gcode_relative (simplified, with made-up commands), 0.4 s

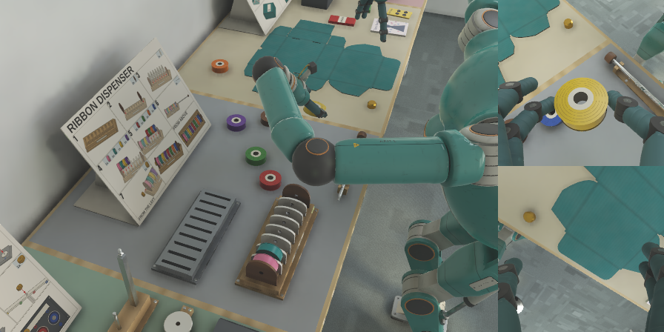R 380 -401 984, 0 1 -100, 57 -82 -1, 126, tips 0 -75 146, 12 74 147, -12 74 147. L 468 -38 922, -41 -57 -71, -73 67 -12, 62, tips 0 35 145, 12 -54 146, -12 -33 147. Base. Camera 284 1079 1750, 23 -69 -68, -95 -31 -1

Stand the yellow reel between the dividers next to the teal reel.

T2 G91 G1 X-2.8 Y95.7 Z1.1 A13.9 B-9.9 C6.6 S47.6
